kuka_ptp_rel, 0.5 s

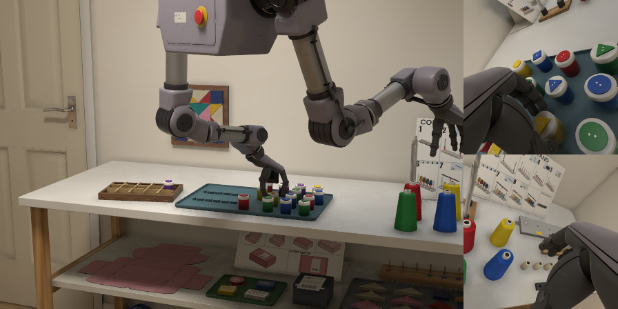R joints 18 -1 95 -1 -76 0, 576 -267 262, 0 0 -100, 100 0 0, 96, tips 15 -12 123, 26 105 124, 5 106 125, -16 106 122, -40 102 103. L joints -6 5 86 17 -45 -20, 430 282 48, 0 0 -100, -97 24 0, 44, tips 15 -17 124, 23 -76 126, 5 -77 125, -11 -40 66, -27 -38 59. Torso joints 738. Base. Camera -960 -1298 610, 60 78 -20, 79 -61 0

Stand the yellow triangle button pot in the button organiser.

L: GRIP(30.0)
L: SET_thumb({thumb_x -0.1, thumb_y -7.3, thumb_z 0.0})
L: SET_index({index_x -0.9, index_y 9.8, index_z 0.0})
L: SET_middle({middle_x 0.0, middle_y 8.3, middle_z 0.1})
